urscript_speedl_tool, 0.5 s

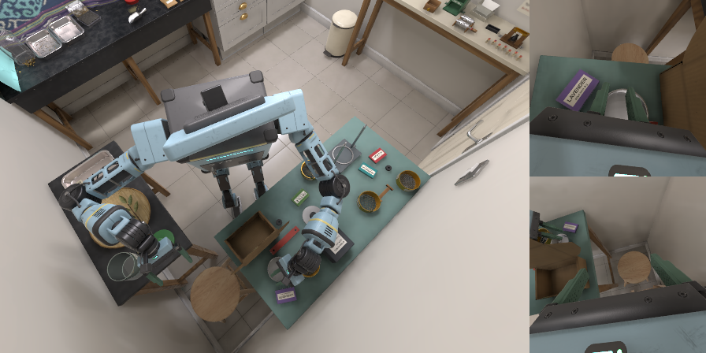R -335 898 2, 40 77 -50, -78 0 -62, 110. L 27 1089 -30, -55 77 -34, -53 0 85, 30. Base. Camera 1168, -2 93 37, 100 2 0

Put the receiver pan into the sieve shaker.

speedl(in_tool([0.000, 0.000, 0.000, 0.00, 0.00, 0.00]), a=5) # right
rq_move(0) # right
speedl(in_tool([-0.094, -0.038, -0.078, 0.22, 0.00, -0.25]), a=5) # left
rq_move(185) # left
set_base([0.000, 0.000, 0.000])
